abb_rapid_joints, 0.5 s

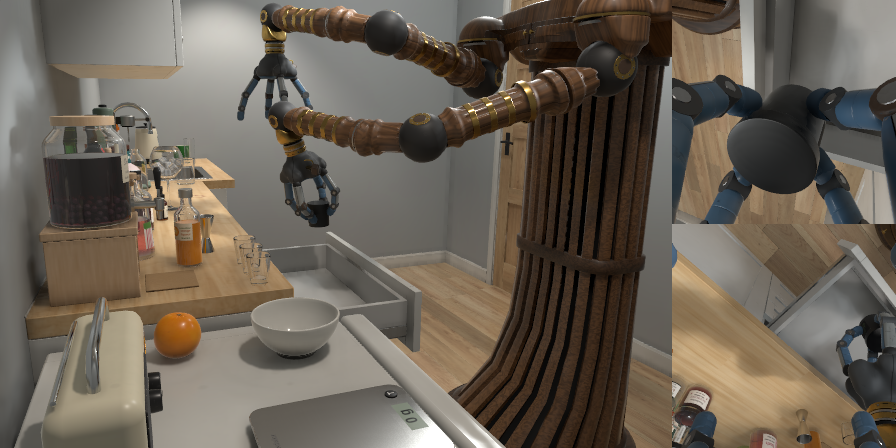R joints -28 102 80 92 78 100 24, 692 -427 1230, 0 0 -100, 0 100 0, 195, tips 0 -110 179, 109 0 179, 0 109 179, -109 0 179. L joints -7 68 -66 61 77 -107 -66, 635 -199 964, -34 -2 -94, 62 75 -24, 54, tips 0 37 178, 37 1 178, -1 -36 177, -36 0 178. Torso joints 364. Camera 1097 1228 1261, -33 -92 -22, -94 34 0
T_ROB_R: MoveAbsJ [-28.2,101.6,79.7,92.3,78.0,99.5,23.9], vmax, fine, tool0;
T_ROB_R: g_MoveTo 195.4;
T_ROB_R: Set_thumb [0.0,-109.6,178.9];
T_ROB_R: Set_index [109.4,0.0,179.0];
T_ROB_R: Set_middle [0.0,109.4,179.0];
T_ROB_R: Set_ring [-109.4,0.0,179.0];
T_ROB_L: MoveAbsJ [-7.1,68.1,-65.6,61.2,77.1,-106.7,-66.3], vmax, fine, tool0;
T_ROB_L: g_MoveTo 54.0;
T_ROB_L: Set_thumb [0.0,37.1,178.2];
T_ROB_L: Set_index [37.1,0.6,177.9];
T_ROB_L: Set_middle [-0.8,-36.5,177.4];
T_ROB_L: Set_ring [-35.9,0.4,178.0];
Set_torso [364.2];

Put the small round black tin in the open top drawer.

T_ROB_R: MoveAbsJ [-28.2,101.6,79.7,92.4,78.0,99.5,23.9], vmax, fine, tool0;
T_ROB_L: MoveAbsJ [-7.9,64.6,-67.8,60.0,74.6,-103.6,-70.5], vmax, fine, tool0;
T_ROB_L: g_MoveTo 39.5;
T_ROB_L: Set_thumb [0.0,24.1,172.8];
T_ROB_L: Set_index [18.8,0.9,170.1];
T_ROB_L: Set_middle [-0.5,-19.9,169.9];
T_ROB_L: Set_ring [-16.9,1.3,169.5];
Set_torso [365.1];
